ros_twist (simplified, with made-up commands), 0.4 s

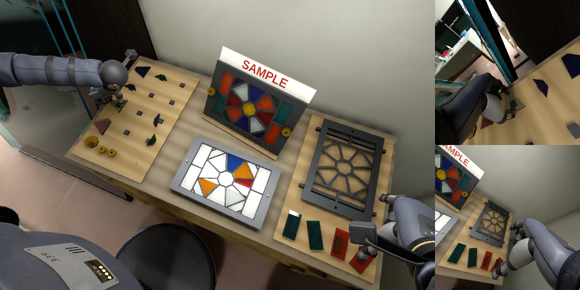R 460 -402 249, 0 0 -100, 100 0 0, 72, tips 15 -12 123, 15 106 124, 6 44 74, -10 40 66, -21 39 60. L 475 388 34, 0 0 -100, 17 -99 0, 20, tips 15 -23 124, 15 -71 125, 6 -44 72, -10 -41 64, -21 -39 58. Base. Camera 270 -194 708, 34 25 -91, 54 -84 -3

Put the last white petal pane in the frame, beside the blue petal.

right_twist: {linear: {x: 0.000, y: 0.000, z: 0.000}, angular: {x: 0.00, y: 0.00, z: 0.00}}
right_gripper: {position: 0.072}
right_thumb: {thumb_x: 0.000, thumb_y: 0.000, thumb_z: 0.000}
right_index: {index_x: 0.000, index_y: 0.000, index_z: 0.000}
right_middle: {middle_x: 0.000, middle_y: 0.000, middle_z: 0.000}
right_ring: {ring_x: 0.000, ring_y: 0.000, ring_z: 0.000}
right_little: {little_x: 0.000, little_y: 0.000, little_z: 0.000}
left_twist: {linear: {x: 0.000, y: 0.000, z: 0.007}, angular: {x: 0.00, y: 0.00, z: 0.00}}
left_gripper: {position: 0.005}
left_thumb: {thumb_x: 0.001, thumb_y: -0.013, thumb_z: -0.001}
left_index: {index_x: 0.000, index_y: 0.013, index_z: -0.004}
left_middle: {middle_x: 0.000, middle_y: 0.000, middle_z: -0.007}
left_ring: {ring_x: 0.000, ring_y: 0.000, ring_z: -0.006}
left_little: {little_x: -0.001, little_y: 0.000, little_z: -0.003}
cmd_vel: {linear: {x: 0.000, y: 0.000}, angular: {z: 0.000}}
